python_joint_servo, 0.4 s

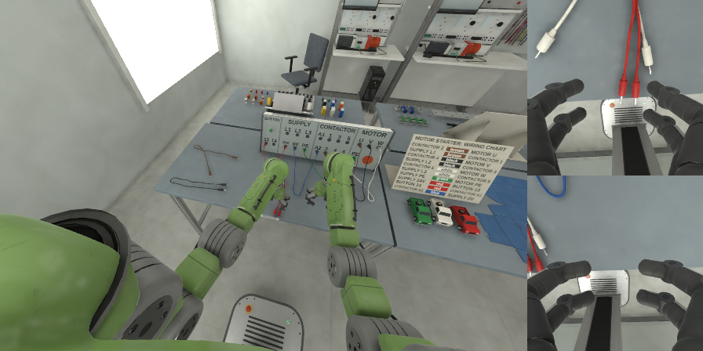R joints -9 12 39 59 125 142 -135, 564 -122 972, 0 0 -100, -1 -100 0, 46, tips 18 -31 131, 18 31 131, -18 31 131, -18 -31 131. L joints -14 -4 71 26 35 -110 134, 543 81 924, 4 -1 -100, -9 -100 0, 68, tips 18 42 144, 18 -42 144, -18 -42 144, -18 42 144. Torso joints 812. Base. Head 14 50. Camera 109 18 1654, 62 16 -77, 25 -97 0
right.servo_j([-0.155, 0.205, 0.680, 1.033, 2.181, 2.471, -2.364])
right.gripper.move(0.046)
right.move_thumb(0.018, -0.031, 0.131)
right.move_index(0.018, 0.031, 0.131)
right.move_middle(-0.018, 0.031, 0.131)
right.move_ring(-0.018, -0.031, 0.131)
left.servo_j([-0.248, -0.072, 1.244, 0.448, 0.614, -1.914, 2.345])
left.gripper.move(0.068)
left.move_thumb(0.018, 0.042, 0.144)
left.move_index(0.018, -0.042, 0.144)
left.move_middle(-0.018, -0.042, 0.144)
left.move_ring(-0.018, 0.042, 0.144)
torso.move(0.812)
base.move(0.000, 0.000, 0.000)
head.move(0.252, 0.875)

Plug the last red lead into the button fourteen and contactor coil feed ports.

right.move_middle(-0.018, 0.031, 0.130)
right.move_ring(-0.018, -0.030, 0.130)
left.servo_j([-0.211, -0.077, 1.102, 0.524, 0.501, -1.681, 2.126])
left.move_thumb(0.019, 0.042, 0.144)
